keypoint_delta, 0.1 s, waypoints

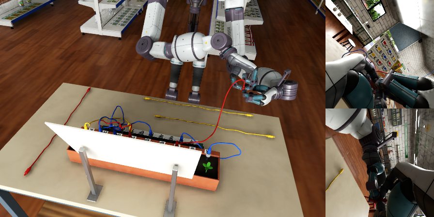R 396 617 838, -7 67 -74, 95 -18 -26, 0, tips 24 40 133, 28 66 135, 9 55 80. L 388 631 850, -96 0 28, 28 -1 96, 0, tips 26 -45 133, 29 -70 134, 9 -56 79. Base. Camera 861, 3 66 75, 100 -4 0

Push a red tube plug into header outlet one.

R500499500503500499495502502t502516493i503486491m500500499 L501499501499502498499502498t502490496i500513492m500501501 B500499500
